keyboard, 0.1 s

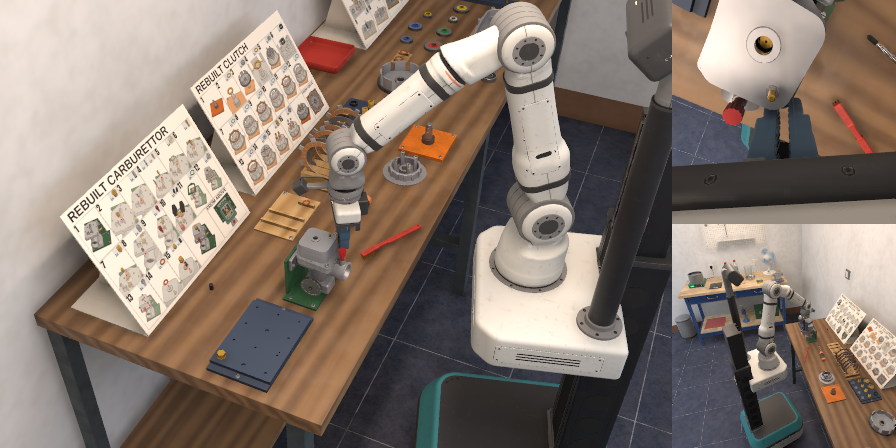R 19 1138 1254, -1 100 1, -14 -1 99, 7. Base. Camera 2119, 0 66 75, 100 0 0

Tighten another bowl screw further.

> z10
